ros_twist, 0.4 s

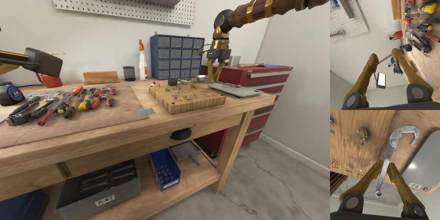R 553 -439 74, 0 1 -100, 11 -99 -1, 12. L 459 131 184, 99 14 0, 0 0 -100, 36. Camera 173 -37 172, 82 -36 -44, -40 -92 1

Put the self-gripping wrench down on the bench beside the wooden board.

right_twist: {linear: {x: 0.001, y: -0.026, z: -0.109}, angular: {x: 0.00, y: -0.01, z: -0.13}}
right_gripper: {position: 0.000}
left_twist: {linear: {x: 0.000, y: 0.000, z: 0.000}, angular: {x: 0.00, y: 0.00, z: 0.00}}
left_gripper: {position: 0.036}
